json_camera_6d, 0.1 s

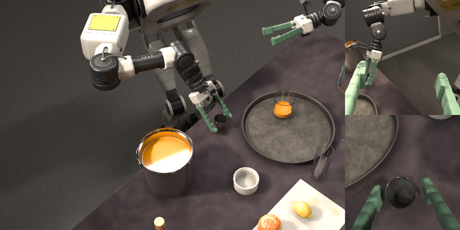R 186 27 1952, 52 80 29, -68 60 -42, 72. L 383 -310 1988, -94 33 6, -9 -42 90, 124. Camera 1585, -7 -62 -78
{"right": {"position": [0.186, 0.027, 1.952], "rotation": [0.507, -0.021, -0.861, -0.684, 0.598, -0.418], "gripper": 0.072}, "left": {"position": [0.383, -0.310, 1.988], "rotation": [-0.322, -0.845, -0.428, -0.092, -0.422, 0.902], "gripper": 0.124}}

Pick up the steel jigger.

{"right": {"position": [0.187, 0.027, 1.952], "rotation": [0.505, -0.022, -0.863, -0.684, 0.599, -0.416], "gripper": 0.072}, "left": {"position": [0.383, -0.310, 1.987], "rotation": [-0.322, -0.845, -0.428, -0.092, -0.422, 0.902], "gripper": 0.124}}
